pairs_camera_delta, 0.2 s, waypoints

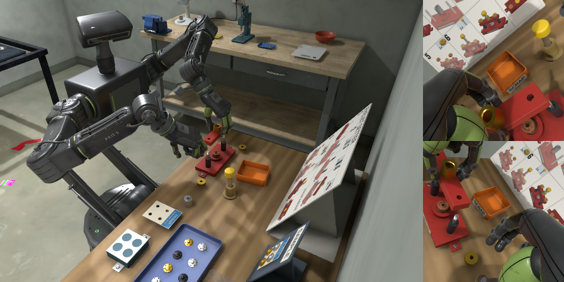R -73 39 1007, -3 71 70, 99 -8 12, 40, tips 15 19 124, 24 74 125, 6 74 125, -10 40 66, -21 39 60. L 20 -37 1129, 2 81 59, -86 -29 43, 26, tips 15 -26 124, 23 -67 125, 6 -67 125, -10 -41 57, -21 -40 52. Base. Camera 761, 0 -81 -59

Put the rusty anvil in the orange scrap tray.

R: position x=+31 y=-23 z=+40 rotation rx=-2.9 ry=+1.3 rz=+0.6 grip=+1 thumb thumb_x=+0 thumb_y=+0 thumb_z=+0 index index_x=+0 index_y=+0 index_z=+0 middle middle_x=+0 middle_y=+0 middle_z=+0 ring ring_x=+0 ring_y=+0 ring_z=+0 little little_x=+0 little_y=+0 little_z=+0 | L: position x=+22 y=-32 z=+33 rotation rx=+0.1 ry=+3.7 rz=+2.7 grip=-15 thumb thumb_x=+3 thumb_y=-30 thumb_z=-11 index index_x=-2 index_y=+14 index_z=-4 middle middle_x=+0 middle_y=+16 middle_z=-6 ring ring_x=+0 ring_y=+0 ring_z=-1 little little_x=+0 little_y=+0 little_z=+0 | base forward=+0 left=+0 turn_left=+0.0
